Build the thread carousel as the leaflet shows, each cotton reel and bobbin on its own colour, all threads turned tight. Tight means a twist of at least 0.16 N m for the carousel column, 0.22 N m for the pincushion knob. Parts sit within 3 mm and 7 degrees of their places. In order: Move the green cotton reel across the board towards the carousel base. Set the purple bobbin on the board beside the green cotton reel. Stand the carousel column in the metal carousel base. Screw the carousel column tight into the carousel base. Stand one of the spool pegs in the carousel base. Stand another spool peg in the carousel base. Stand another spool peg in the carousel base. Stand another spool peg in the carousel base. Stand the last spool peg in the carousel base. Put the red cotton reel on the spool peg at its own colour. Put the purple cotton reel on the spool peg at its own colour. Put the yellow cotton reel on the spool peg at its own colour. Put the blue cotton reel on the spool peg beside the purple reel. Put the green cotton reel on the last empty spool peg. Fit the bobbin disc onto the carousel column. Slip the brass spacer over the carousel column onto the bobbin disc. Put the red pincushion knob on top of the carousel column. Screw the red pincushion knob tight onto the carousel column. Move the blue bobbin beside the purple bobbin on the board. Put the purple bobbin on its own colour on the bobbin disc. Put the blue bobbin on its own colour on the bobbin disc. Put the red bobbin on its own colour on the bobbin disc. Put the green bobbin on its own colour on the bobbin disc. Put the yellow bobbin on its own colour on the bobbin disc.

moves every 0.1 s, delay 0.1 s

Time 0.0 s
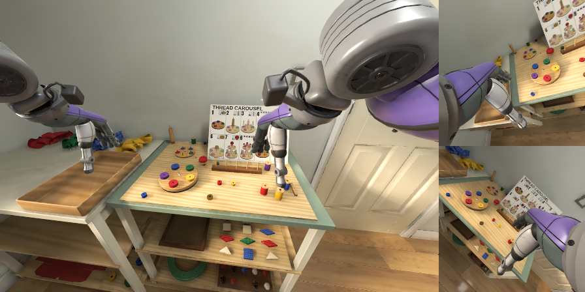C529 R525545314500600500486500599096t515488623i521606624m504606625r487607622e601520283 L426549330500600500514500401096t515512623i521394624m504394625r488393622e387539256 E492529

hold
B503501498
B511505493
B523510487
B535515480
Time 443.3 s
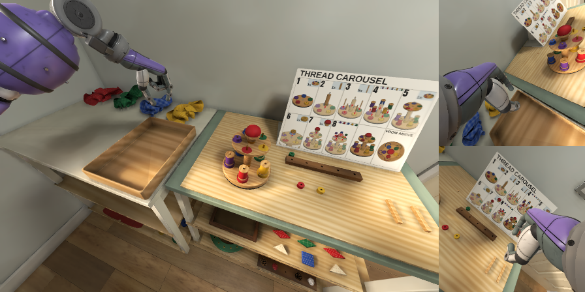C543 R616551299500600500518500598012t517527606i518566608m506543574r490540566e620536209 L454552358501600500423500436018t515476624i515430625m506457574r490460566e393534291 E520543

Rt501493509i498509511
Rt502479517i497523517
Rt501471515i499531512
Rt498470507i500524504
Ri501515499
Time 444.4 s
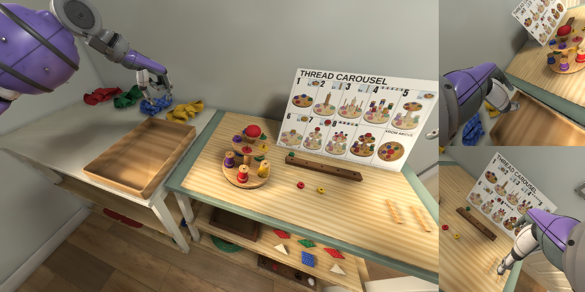C543 R616551299500600500518500598070t515488623i515604624m506543574r490540566e620536209 L454552358501600500423500436018t515476624i515430625m506457574r490460566e393534291 E520543

R492507502500501500500t500514501i500488500
R488510504500502500500
R483515506500502500500i500492499
R478519507500502500500i500488500
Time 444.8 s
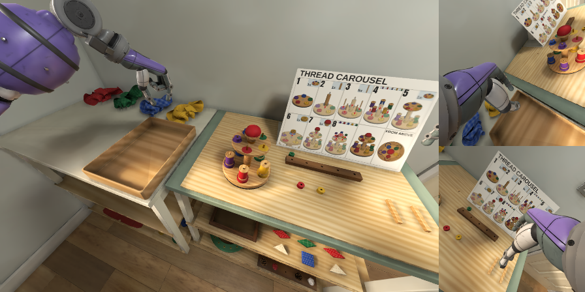C543 R612555301500600500519500598048t515504627i515589625m506543574r490540566e620538210 L454552358501600500423500436018t515476624i515430625m506457574r490460566e393534291 E520543

R475521508500502500500t500502498i500487500
R473522508500502500500t500508499i500487500
R472522508500502500500t500511500i500495500
R471522509500503500500t500512500i500496500
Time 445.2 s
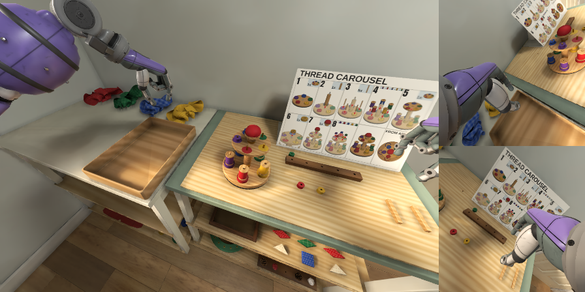C543 R602564304500600500522500597035t515509624i515574625m506543574r490540566e619542214 L454552358501600500423500436018t515476624i515430625m506457574r490460566e393534291 E520543

R472523509t500511500i500497500
R473522508500502500500t500501500i500496500
R472523508500502500500t501514497i502482496m500500498r500501498
R472522509500502500500t500503500i500499500m500501500r500501500
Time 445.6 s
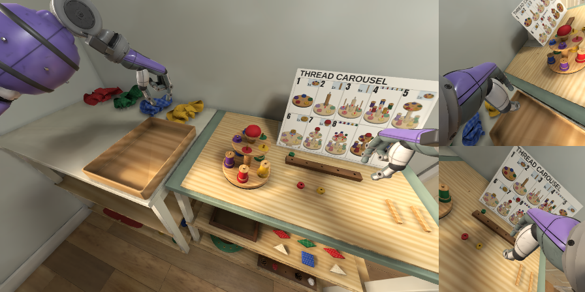C543 R590573308500600500526500597023t515519624i515570625m506543574r490540566e617547221 L454552358501600500423500436018t515476624i515430625m506457574r490460566e393534291 E520543

R473522509500502500500t500500501i499503500m500500501r500500501
R472523508500502500500t500497501i499509502
R473522508501502500500
R473523508500502500500t500501500
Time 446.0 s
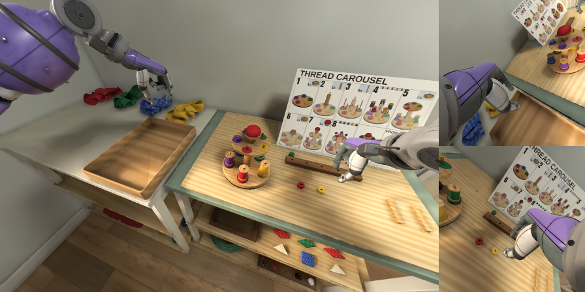C543 R580582311500600499528501596019t515522624i515569625m506543574r490540566e615552227 L454552358501600500423500436018t515476624i515430625m506457574r490460566e393534291 E520543

R475524508500502500500
R478523507500503500500
R483522505
R490520503500502500500
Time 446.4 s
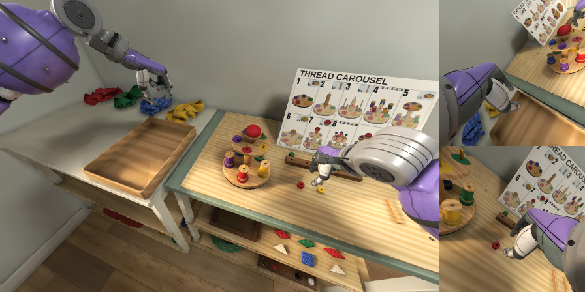C543 R568593315500600499532501595019t515523624i516570626m506543575r490540566e609560235 L454552358501600500423500436018t515476624i515430625m506457574r490460566e394534291 E520543

R496516501
R499510500500501500500
R500505500501501500500
hold
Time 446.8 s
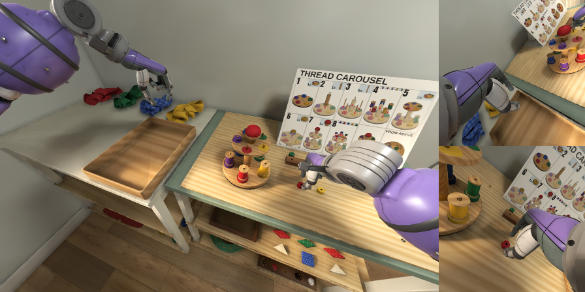C543 R566598315500600500534500594019t515523624i516570626m506543575r490540566e607563235 L454552358501600500423500436018t515476624i515430625m506457574r490460566e393534291 E520543

hold
hold
R500503500
R501506500
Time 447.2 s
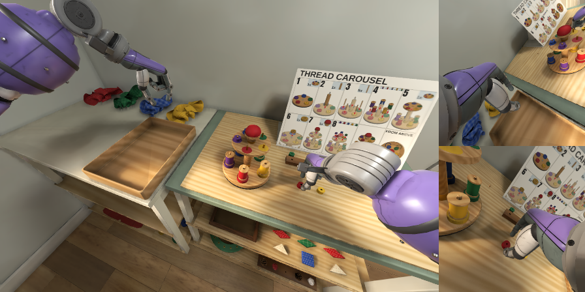C543 R566599315500600500534500594019t515523624i516570626m506543575r490540566e608563235 L454552358501600500423500436018t515476624i515430625m506457574r490460566e393534291 E520543

R501509500
R501510500
R500507500
R500504500
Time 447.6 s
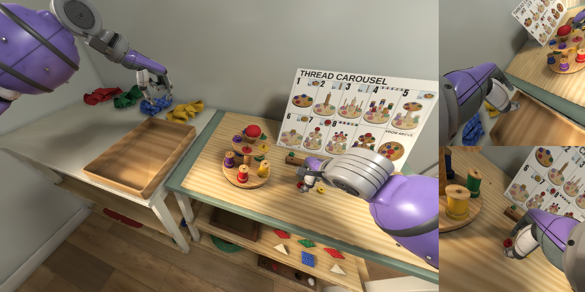C543 R567603315500600500534500594019t515523624i516570626m506543575r490540566e607564234 L454552358501600500423500436018t515476624i515430625m506457574r490460566e393534291 E520543

hold
hold
R500500500499499500500
hold
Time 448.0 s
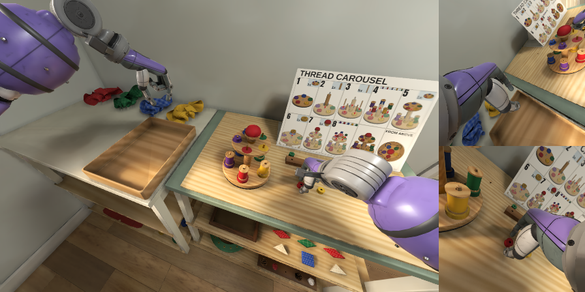C543 R567603315500600500534500594019t515523624i516570626m506543575r490540566e607564234 L454552358501600500423500436018t515476624i515430625m506457574r490460566e393534291 E520543

R500500500500500500500
hold
hold
Rt500503500i500497500
Rt500505500i500495500
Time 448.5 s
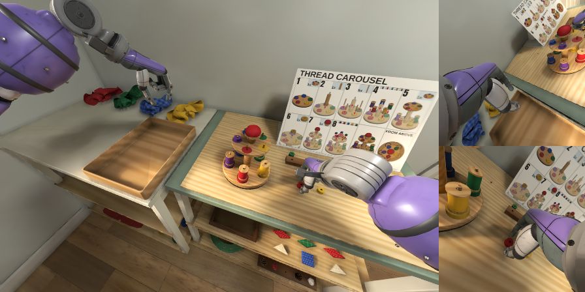C543 R567603315500600500534500594019t515523624i516570626m506543575r490540566e607564234 L454552358501600500423500436018t515476624i515430625m506457574r490460566e393534291 E520543

Rt500505500i500494500
Rt500505500i500494500
Rt500504500i500494500
Rt500504500i500494500
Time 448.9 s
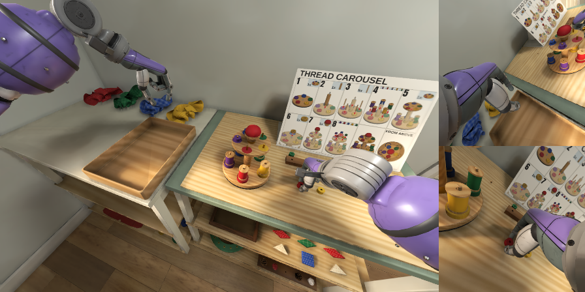C543 R567603315500600500534500594009t515529624i516563626m506543574r490540566e607564234 L454552358501600500423500436018t515476624i515430625m506457574r490460566e393534291 E520543

Rt499500500i500498500
Rt500504499i501495498m500500499r500500499
R500500500t500508498i501492497m500500497r500500497
R500497500500503500500t501508498
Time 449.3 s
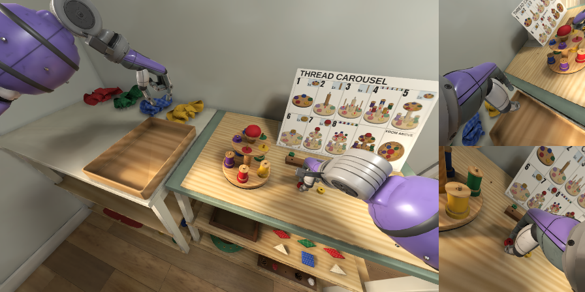C543 R567603315500600500534500594007t515530625i516560625m506543573r490540565e607564234 L454552358501600500423500436018t515476624i515430625m506457574r490460566e393534291 E520543

R499493499500508500500t501509498i501493498m500500497r500500497
R494486495500514500500m500500497r500500497
R487480490500520500500m500500497r500500497e491497521
R477474484500523500500t501508498m500500497r500500497e489487531
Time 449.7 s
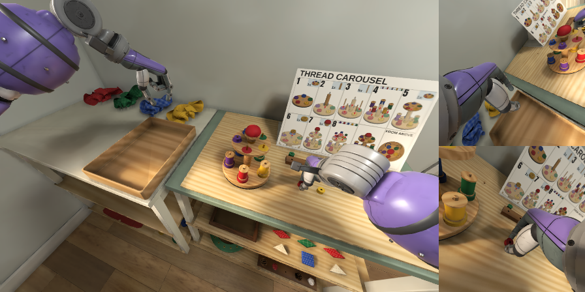C543 R564598313500600500551500586007t515530625i516561625m506544569r490540561e605564239 L454552358501600500423500436018t515476624i515430625m506457574r490460566e393534291 E520543

R469471480500523500500e484479540
R466472483499520500500m500500497r500501498e485465544
R467474488499517500500e485442546
R469474492499516499500e481428544
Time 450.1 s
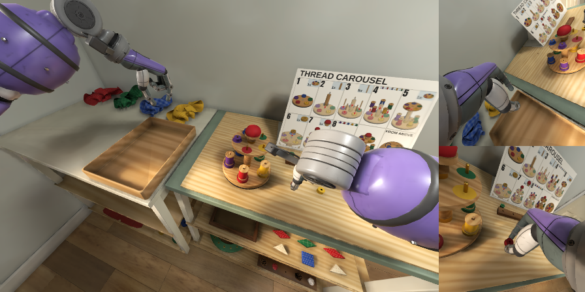C543 R551587306499600501573500568007t515530625i516561625m506544566r490541558e600549256 L454552358501600499423500436018t515476624i515430625m506457574r490460566e393534291 E520543

R465469497499519499500m500501498r500501499e466423544
R459464503499522500500e452426541
R457462513499523500500e444435533 Le500500500
R458462522499524500500e441445525
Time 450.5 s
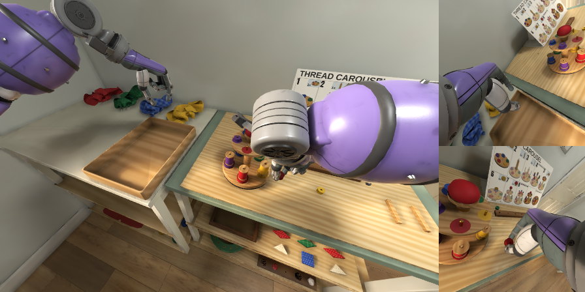C543 R535573308500600500590500543007t515530625i516561625m506545564r490542557e582520273 L454552358501600499423500436018t515476624i515430625m506457574r490460566e394534291 E520543

R463465529499523500500e442454516
R469472532499523500500e442463510
R477484529500523500500e450481508
R485497523501522501500e463499508
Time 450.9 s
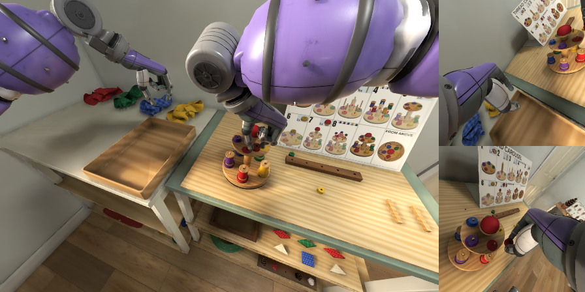C543 R522561320500600499599500510007t515530625i516561625m506545564r490542557e558505278 L454552358501600500423500436018t515476624i515430625m506457574r490460566e394534291 E520543

R493505514501518501500
R498508506501511500500
R500506501
hold
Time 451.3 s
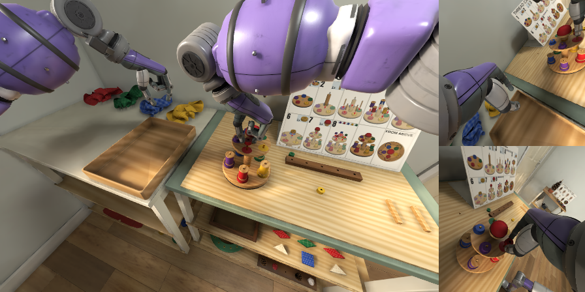C543 R519564324500600500600500492007t515530625i516561625m506545564r490542557e552507280 L454552358501600500423500436018t515476624i515430625m506457574r490460566e393534291 E520543

R501500500500500500500
hold
hold
R500501499500500501500
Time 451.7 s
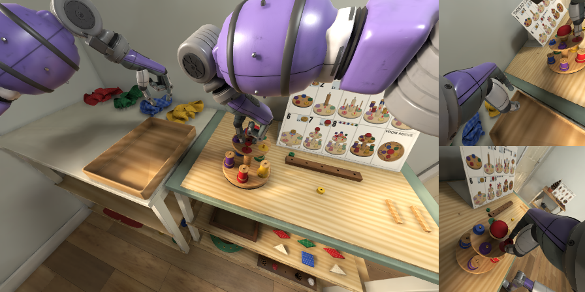C543 R520564324500600500600500491007t515530625i516561625m506545564r490542557e552508280 L454552358501600500423500436018t515476624i515430625m506457574r490460566e393534291 E520543

hold
R500503500
R500504500
Rt502508498
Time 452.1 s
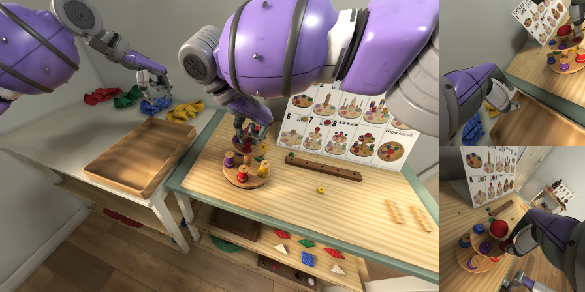C543 R520565324499600500600501491007t515530625i516561625m506545564r490542557e552508281 L454552358501600500423500436018t515476624i515430625m506457574r490460566e393534291 E520543

R500501500
hold
hold
R500501500500500501500
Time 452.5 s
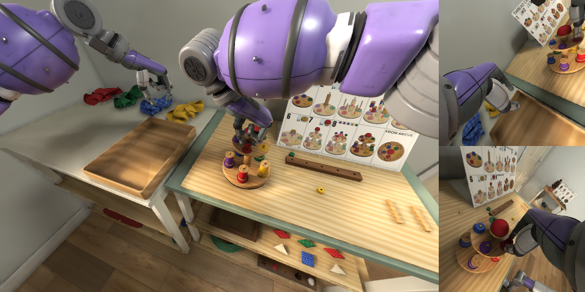C543 R520565324499600500600501491007t516530625i516561625m506545564r490542557e552508281 L454552358501600500423500436018t515476624i515430625m506457574r490460566e393534291 E520543

R500502500
R500503499
R500504500
R500504500
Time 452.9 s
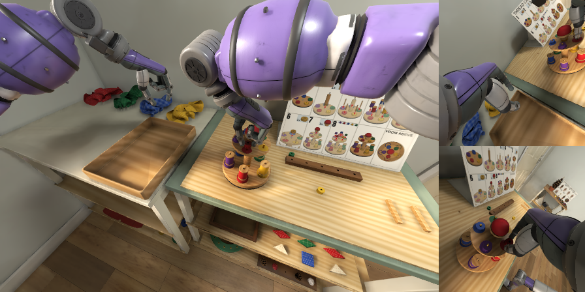C543 R520566323498600500600502491007t516530625i516561625m506545564r490542557e553509281 L454552358501600500423500436018t515476624i515430625m506457574r490460566e393534291 E520543

R500505500
R500506500
R500507500
R500506500
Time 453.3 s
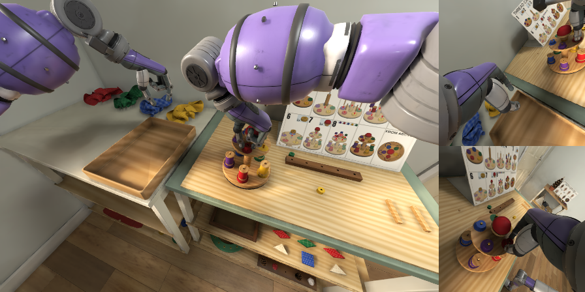C543 R520569323498600500600502491007t516530625i516561625m506545564r490542557e553510281 L454552358501600500423500436018t515476624i515430625m506457574r490460566e393534291 E520543

R500504500
R500502500
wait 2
Rt500504499i500497499
Rt499500500i500499500
Rt500499500i500501500
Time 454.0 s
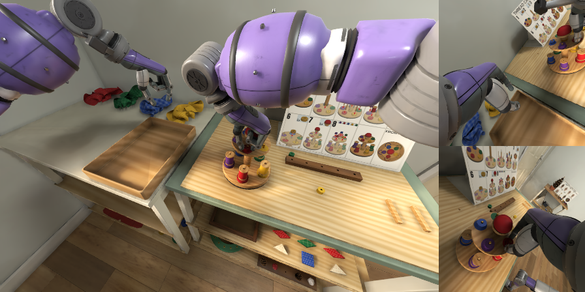C543 R520570323498600500600502491008t516530625i516561625m506545564r490542557e553511281 L454552358501600500423500436018t515476624i515430625m506457574r490460566e394534291 E520543

Rt500498500i500502500
Rt501498500i500503500
Rt501498500i500503500
Rt500494500i500509500m500500502r500499503
